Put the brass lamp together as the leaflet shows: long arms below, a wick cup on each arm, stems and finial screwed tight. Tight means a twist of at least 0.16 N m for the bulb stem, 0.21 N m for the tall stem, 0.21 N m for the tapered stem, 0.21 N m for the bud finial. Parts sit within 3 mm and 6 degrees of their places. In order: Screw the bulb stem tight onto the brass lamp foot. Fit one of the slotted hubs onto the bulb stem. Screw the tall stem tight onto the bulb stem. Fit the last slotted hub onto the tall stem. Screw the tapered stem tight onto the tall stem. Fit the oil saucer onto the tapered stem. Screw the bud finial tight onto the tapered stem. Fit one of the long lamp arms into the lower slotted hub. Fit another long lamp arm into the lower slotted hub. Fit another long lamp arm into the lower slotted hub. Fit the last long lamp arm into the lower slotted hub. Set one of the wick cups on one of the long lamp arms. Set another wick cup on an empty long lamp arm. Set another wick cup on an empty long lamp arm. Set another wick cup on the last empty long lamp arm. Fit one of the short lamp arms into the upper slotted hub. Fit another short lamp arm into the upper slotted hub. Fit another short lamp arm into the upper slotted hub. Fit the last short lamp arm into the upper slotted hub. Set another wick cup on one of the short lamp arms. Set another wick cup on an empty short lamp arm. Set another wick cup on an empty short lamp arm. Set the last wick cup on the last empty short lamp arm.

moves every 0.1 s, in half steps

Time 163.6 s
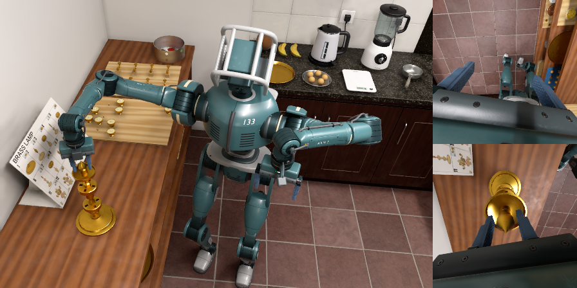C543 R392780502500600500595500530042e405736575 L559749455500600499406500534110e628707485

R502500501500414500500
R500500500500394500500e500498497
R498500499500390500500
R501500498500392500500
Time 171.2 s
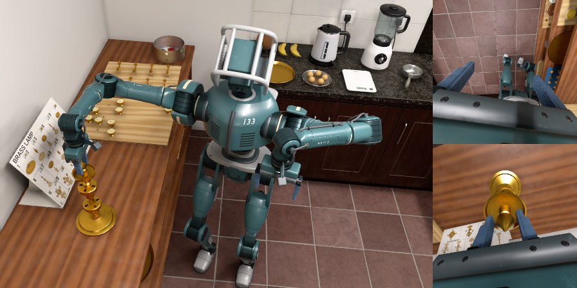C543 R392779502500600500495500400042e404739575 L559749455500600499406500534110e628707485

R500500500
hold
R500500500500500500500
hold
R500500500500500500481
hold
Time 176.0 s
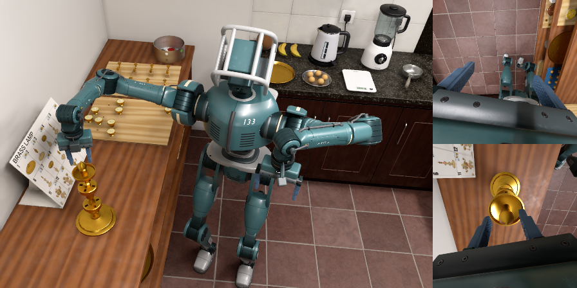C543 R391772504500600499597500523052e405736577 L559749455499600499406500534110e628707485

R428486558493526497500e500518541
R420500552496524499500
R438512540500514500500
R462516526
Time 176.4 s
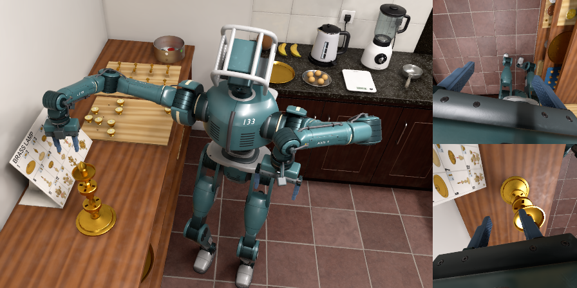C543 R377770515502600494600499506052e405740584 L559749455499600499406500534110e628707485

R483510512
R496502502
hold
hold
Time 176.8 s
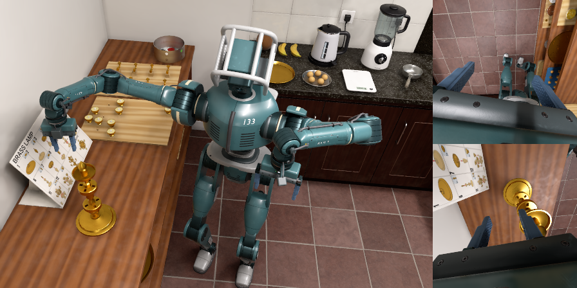C543 R374772518502600495600499506052e405740585 L559749455499600499406500534110e628707485

hold
B500500499
B498499492
B494496480
B489494465
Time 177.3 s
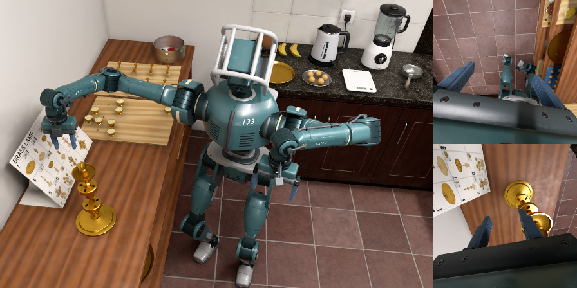C543 R373772523501600495600499503052e405740589 L556749456499600500407500537110e625707484

B485492451
B482491440
B481489433
B479489428
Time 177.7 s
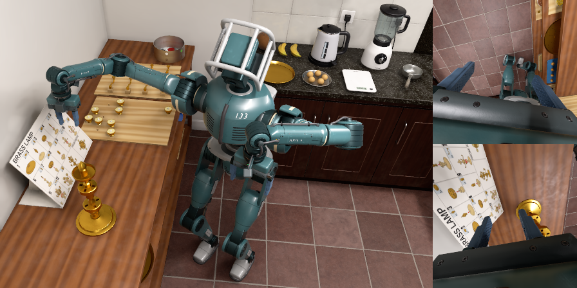C543 R367772560501600495599499486052e410740620 L537749463499600499415500552110e609707478

B479489427
B479489429
B481490434
B483491442
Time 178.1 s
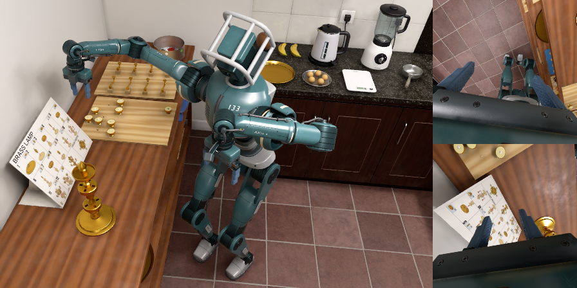C543 R369772607499600494594499465052e424740656 L514749476499600499427500569110e588707475

B487493454
B490494467
B495497482
hold
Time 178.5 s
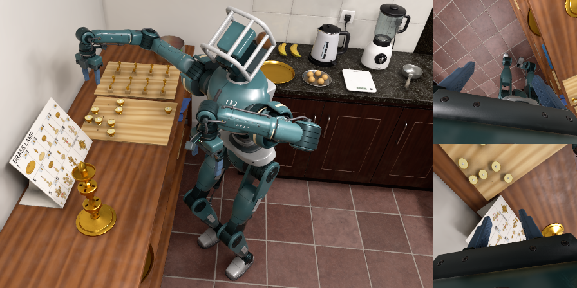C543 R374772630499600494590499456052e433740673 L504749484499600499435500576110e578707476

hold
hold
hold
hold
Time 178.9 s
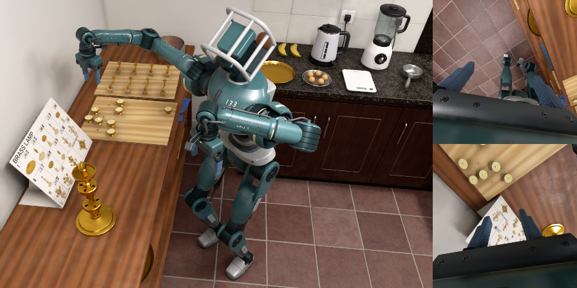C543 R374772629499600495590499456052e433740672 L504749483499600500435500576110e578707475

R493520522496508502500
R487544546492516504500
R488568572489526504500
R493584589487534507500
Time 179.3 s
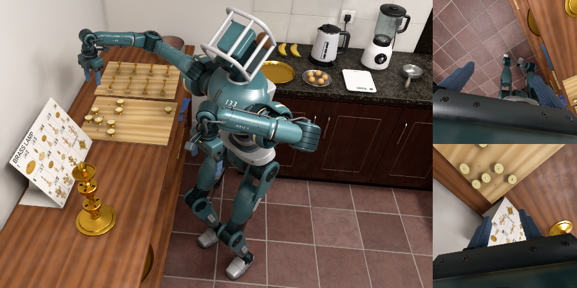C543 R372780638496599490584498446052e437748678 L504749484499600500435500576110e578707475

R504588598487536507500
R517584601488534508487
R527580604491534508500e574596539
R536576606492534507500e577592528
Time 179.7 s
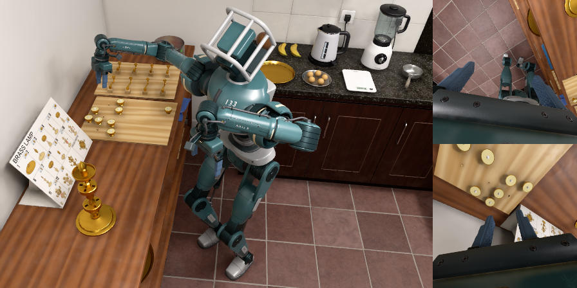C543 R375799660487598483567497426039e451768688 L504749484499600500435500576110e578707475

R543568606493532505500e581580521
R551562610495528506500e582566517
R555556611496526505500e580554512
R558552610498524503500e575540509
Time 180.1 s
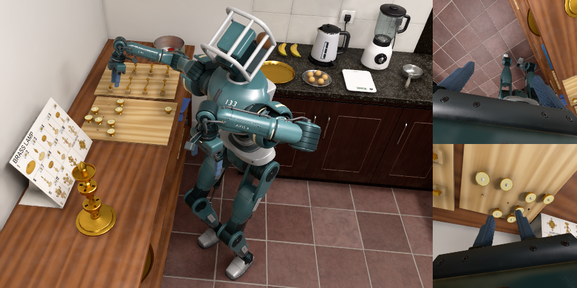C543 R385813683479596482550495413039e469783692 L504749484499600500435500576110e578707475

R560546614498524503500e569530507
R561542616499522502500e560522505
R561540616500520500500e552514503
R560538617500518500500e540504504
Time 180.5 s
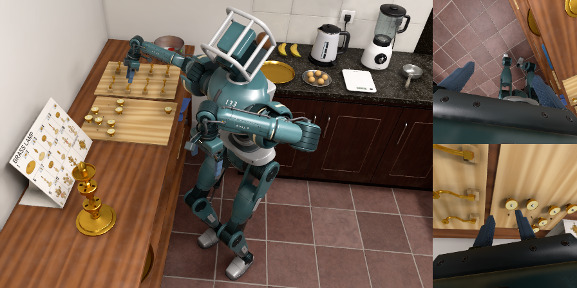C543 R399822708475595484535494407039e482788693 L504749484499600500435500576110e578707475

R559534619500518500500e526496506
R558534620500516500500e515490507
R552534618500514500500e498480509
R543534609501512498500e481474508
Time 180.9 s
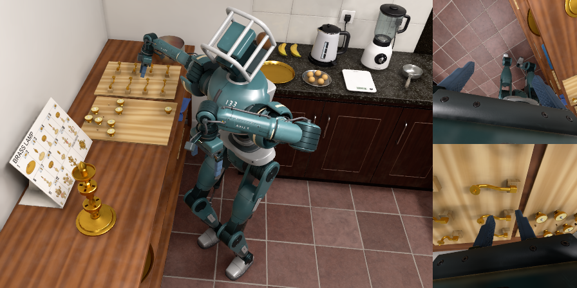C543 R411830733473595486524493403039e485786695 L504749484499600500435500576110e578707475

R529534579503508500500
R515532548503504500500
R505518522
hold
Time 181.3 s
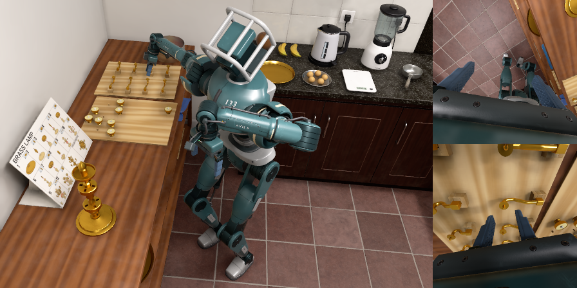C543 R416836745473595488520493402039e480782695 L504749484499600500435500576110e578707475

hold
hold
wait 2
R498500499
R496500499
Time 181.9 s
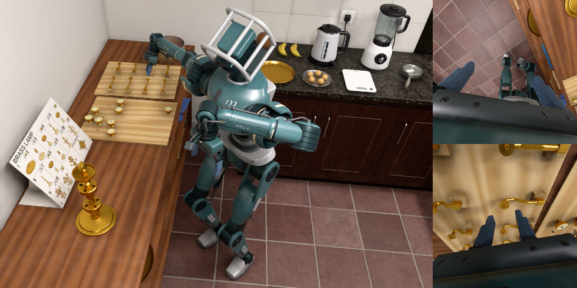C543 R416836745473595488520494402039e481782695 L504749484499600500435500576110e578707475

hold
hold
hold
R501526496
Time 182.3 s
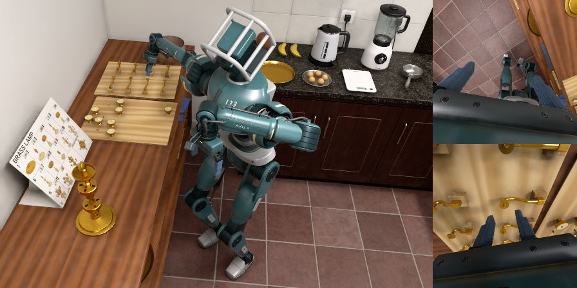C543 R415836745473595488520494402039e480782695 L504749484499600500435500576110e578707475

R499550492498500499500
R499556494
R498542499500500500461
R500526500
